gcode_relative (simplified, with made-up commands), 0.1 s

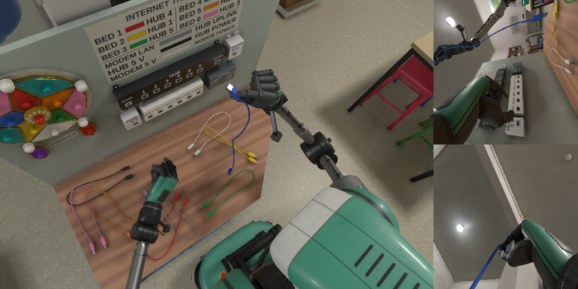R 461 -3 596, 27 89 37, -41 -24 88, 1, tips 14 36 124, 16 58 126, 7 45 63, -11 43 56, -22 42 51. L 542 183 217, 94 -22 -27, 9 91 -41, 17, tips 15 -24 124, 15 -69 125, 6 -44 75, -10 -40 66, -21 -39 59. Base. Camera 237 261 1099, 28 -29 -92, -55 -83 9

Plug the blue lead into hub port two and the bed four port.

T1 G91 G1 X0.0 Y0.0 Z0.0 A0.0 B0.0 C0.0 S0.0
T2 G91 G1 X-0.2 Y-13.3 Z-9.0 A-1.2 B4.3 C0.8 S17.0
